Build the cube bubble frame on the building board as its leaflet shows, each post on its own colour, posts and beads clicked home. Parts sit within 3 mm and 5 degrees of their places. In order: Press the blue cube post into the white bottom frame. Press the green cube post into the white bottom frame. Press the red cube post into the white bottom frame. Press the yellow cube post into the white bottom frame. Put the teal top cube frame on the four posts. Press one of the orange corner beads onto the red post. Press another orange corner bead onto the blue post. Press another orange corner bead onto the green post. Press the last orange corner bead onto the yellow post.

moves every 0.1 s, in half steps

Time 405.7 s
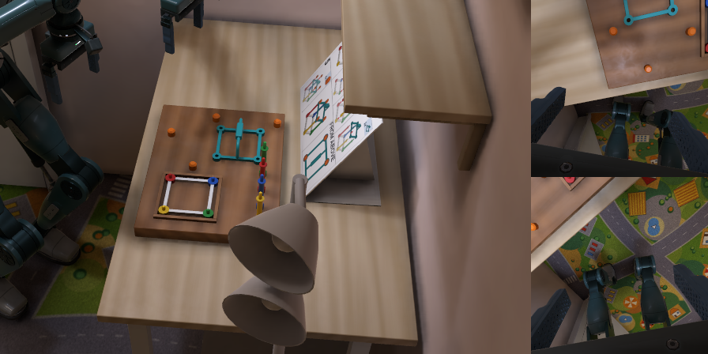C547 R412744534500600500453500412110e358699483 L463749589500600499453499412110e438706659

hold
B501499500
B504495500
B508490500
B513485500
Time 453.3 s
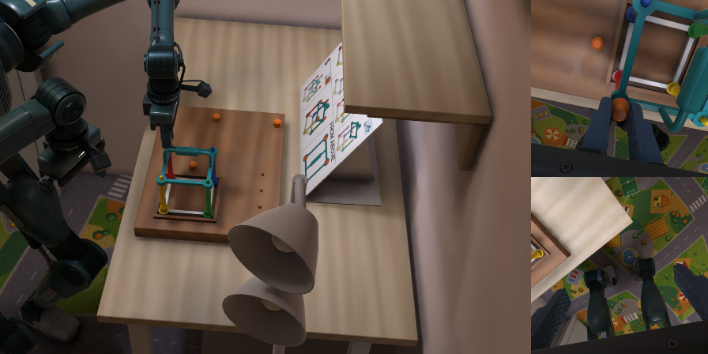C547 R428744458500600500453500412110e373699407 L458780533501600499495499400018e446718607

L500512500
L500510500
L500510500
L500512500
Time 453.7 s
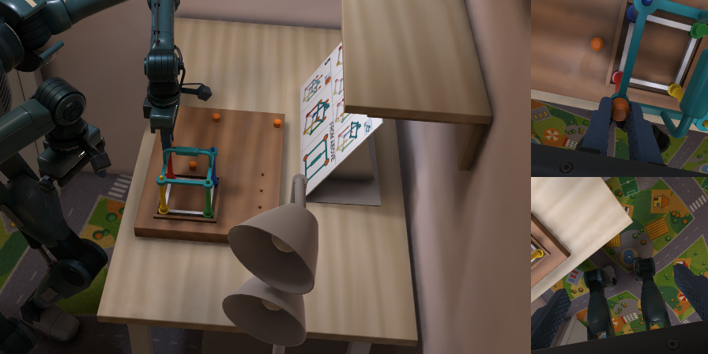C547 R428744458500600500453500412110e373699407 L458782533501600499494499400018e446719607

L500514500
L500518500
L500522500
hold
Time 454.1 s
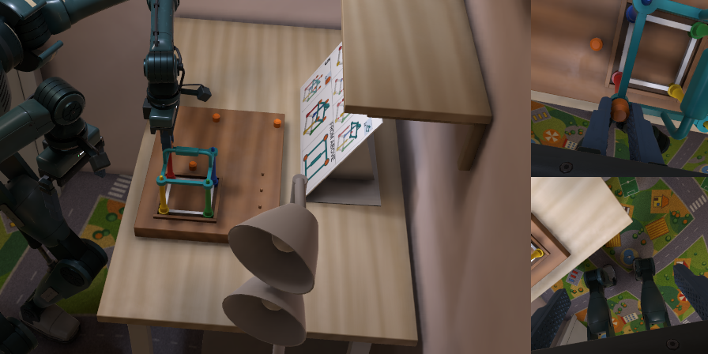C547 R428744458501600500453500412110e373699407 L458783533502600499494499400019e446719607

hold
hold
L498508500
L500502500500500502511
L500500500
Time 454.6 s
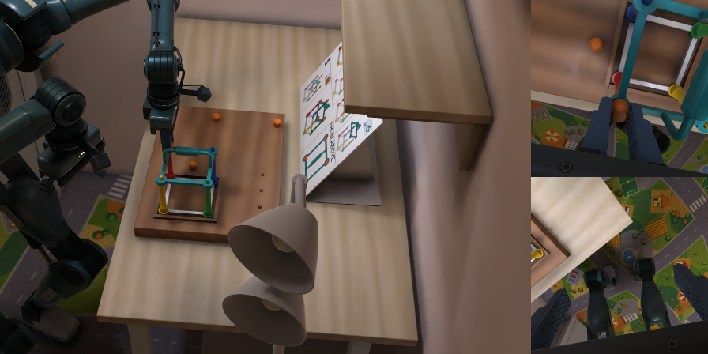C547 R428744458500600500453500412110e373700407 L458783533501600499494499400022e446719607

hold
hold
hold
hold
L500480500500500500507
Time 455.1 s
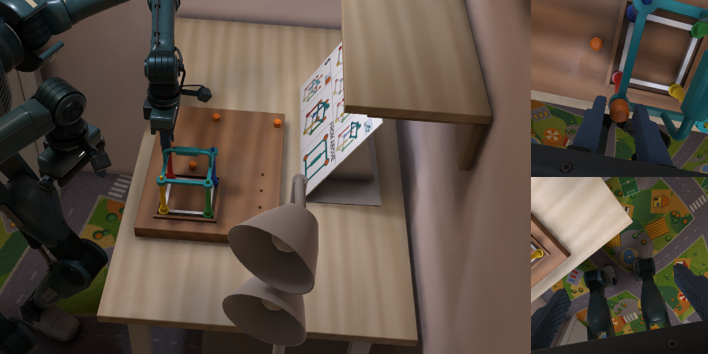C547 R428744458500600500453500412110e373699407 L458783533501600499494499400029e446719607

L503462503
L516462514
L534476528
L550498551
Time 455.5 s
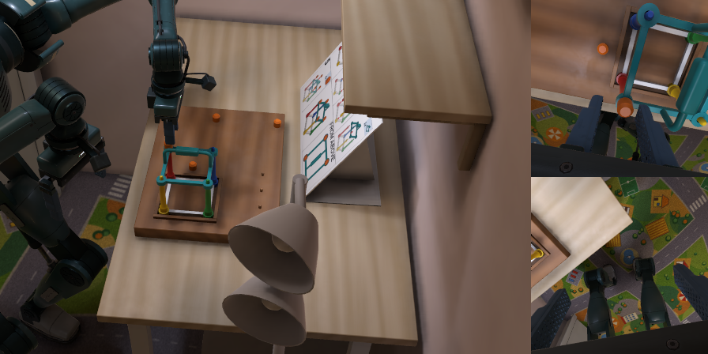C547 R428744458500600500453500412110e373699407 L461776536501600499494499400036e444718609

L562516571
L559528584
L552534588
L543540588
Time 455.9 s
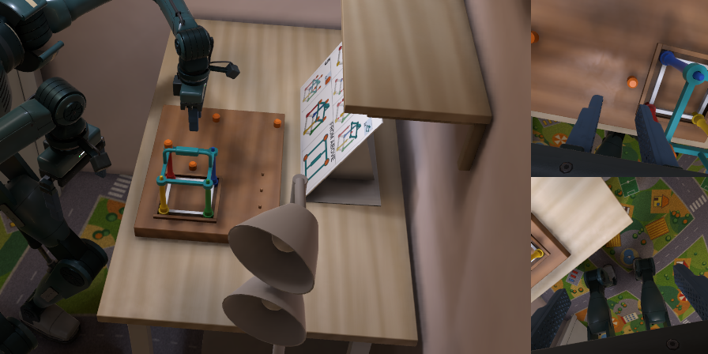C547 R428744458500600500453500412110e373699407 L473781552501600499494499400036e437723619

L537544589
L530546591
L522548593
L517554591
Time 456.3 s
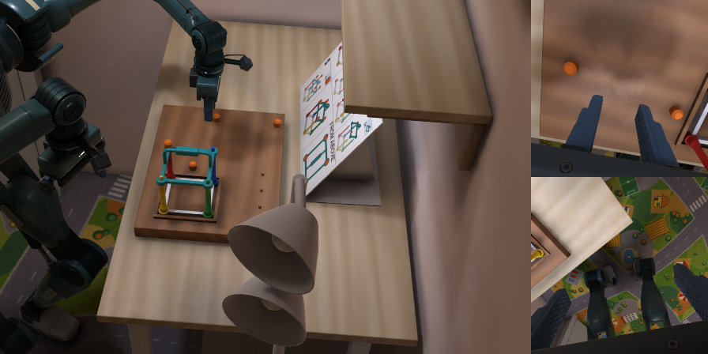C547 R428744458500600500453500412110e373699407 L480791572501600499494499400036e428727627

L516556585501498498500
L511554567
L511546549
L507528527
